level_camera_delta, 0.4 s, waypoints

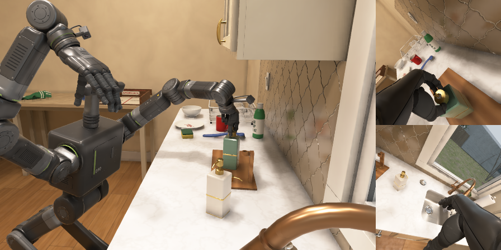R -223 147 666, 0 100 0, 94 0 -35, 96, tips 15 -12 123, 21 106 124, 4 106 125, -13 107 122, -28 104 102. L 191 372 1131, 1 100 3, -39 3 -92, 27, tips 15 -25 124, 24 -67 125, 6 -67 125, -10 -40 65, -21 -39 58. Base. Camera 546, 0 29 96, 100 0 0

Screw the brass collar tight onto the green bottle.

R500501499 L500508499500536500483t503474492i498515496m499512495r500500496l501499496 B500500500
